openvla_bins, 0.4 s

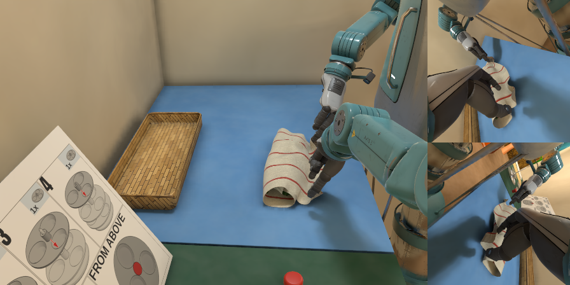R 256 -29 1006, -33 78 53, -25 47 -84, 30, tips 15 16 125, 15 78 126, 6 43 74. L 200 80 814, -32 77 55, -22 51 -84, 28, tips 15 -17 125, 15 -76 125, 6 -43 74. Base. Camera 528, -6 -87 -49

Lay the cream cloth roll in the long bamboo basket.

92 110 115 114 179 109 180 128 110 127 128 145 127 128 128 128 71 107 104 121 106 59 74 128 128 128 128 128 128 128 128 128 128 128 128
